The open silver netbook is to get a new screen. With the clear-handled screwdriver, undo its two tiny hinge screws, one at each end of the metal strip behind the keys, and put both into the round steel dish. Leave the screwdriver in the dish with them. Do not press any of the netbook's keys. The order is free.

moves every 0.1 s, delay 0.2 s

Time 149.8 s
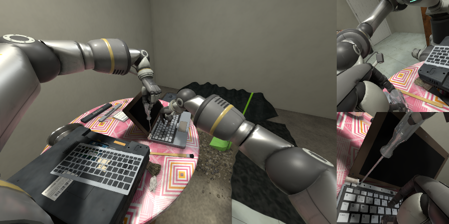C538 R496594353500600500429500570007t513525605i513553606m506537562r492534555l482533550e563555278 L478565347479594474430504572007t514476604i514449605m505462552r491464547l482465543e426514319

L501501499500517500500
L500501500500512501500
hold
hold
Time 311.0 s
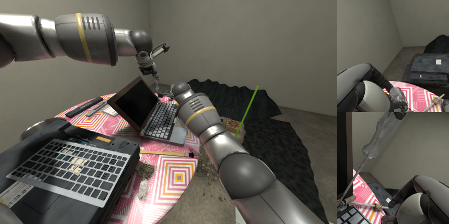C538 R503577388487590541503459591007t513525605i513553606m506537562r492534555l482533550e539559277 L483547383531593521537508407007t519475604i513449605m505462552r491464547l482465543e411504308

L499501501500519500500t498483494
L500502501500519500500
L500502501500519501500
L500501501500520501500
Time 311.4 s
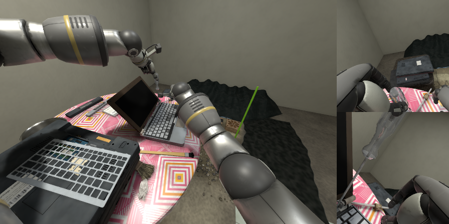C538 R503577388487590541503459591007t513525605i513553606m506537562r492534555l482533550e539559277 L483547383534593511508509401007t517475604i513449605m505462552r491464547l482465543e406506306

L500501502500519500500
L500502501500519500500
L500501501501519501500t498483494i503517493
L500501501501519501500
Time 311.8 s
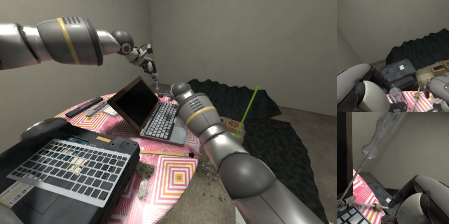C538 R503577388487590541503459591007t513525605i513553606m506537562r492534555l482533550e539559277 L483547383535594501479509403007t517475604i513449605m505462552r491464547l482465543e405508306

L501501501500520501500
L501501501500520501500
L501501501500519501500
L501501501501519501500
